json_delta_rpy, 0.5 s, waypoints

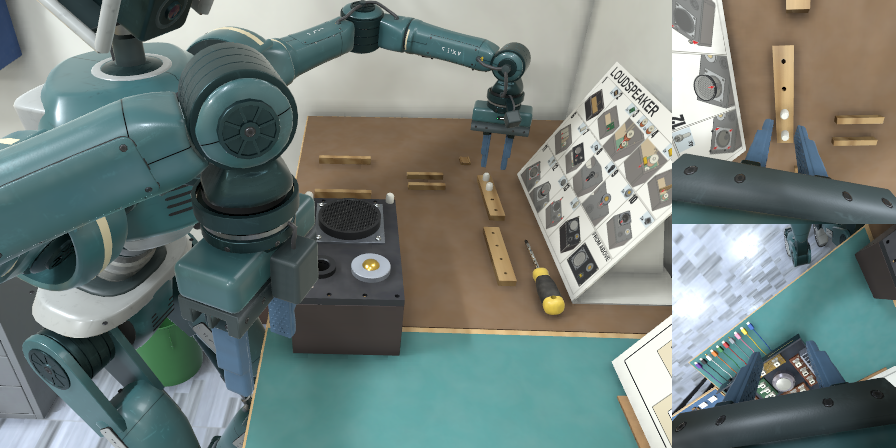R 382 -312 309, 0 1 -100, 5 100 1, 56. L 463 513 79, 0 0 -100, -100 -9 0, 29. Base. Camera 559 -591 656, -31 76 -57, 93 38 0

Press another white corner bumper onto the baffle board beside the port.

{"right": {"position": {"x": 0.0, "y": 0.1, "z": 0.0}}, "left": {"position": {"x": -0.6, "y": -1.2, "z": -48.7}}, "base": {"forward": -0.1, "left": 0.1, "turn_left": 0.0}}
